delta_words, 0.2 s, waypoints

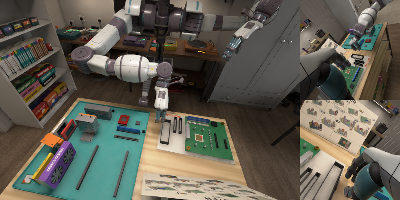R 97 591 514, 0 100 -5, -20 -5 -98, 20, tips 21 38 153, 34 79 154, 9 78 154. L 484 308 760, -1 100 0, 75 1 66, 119, tips 21 12 152, 34 -127 155, 9 -129 155. Base. Camera 694, 4 67 74, 100 -7 0

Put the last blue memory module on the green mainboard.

R left 52 down 1 near 10 tipaway 1 close 1t500500500i500500500m500500499 L right 0 tipaway 0t501500500i500498500m500499500
